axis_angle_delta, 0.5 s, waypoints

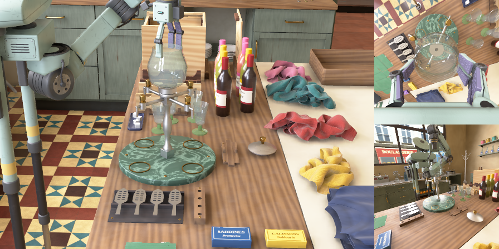R 601 -59 382, 0 0 -100, 41 91 0, 92. Base. Camera 671 -1638 858, 0 91 -42, 100 1 2

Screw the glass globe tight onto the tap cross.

position: 0.0 0.0 0.1; rotation: 0.00 0.00 -1.00 26.0; gripper: 8.2
base: 0.0 0.0 0.0
